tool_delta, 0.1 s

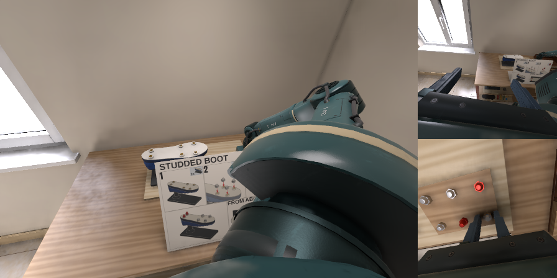R 177 594 546, -1 100 1, 98 1 19, 29. L -374 31 -199, -15 45 88, 99 13 11, 110. Base. Head -54 38. Camera 631, 0 62 79, 100 0 0

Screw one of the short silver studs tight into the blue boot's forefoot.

R500499500500500500471 B500500500
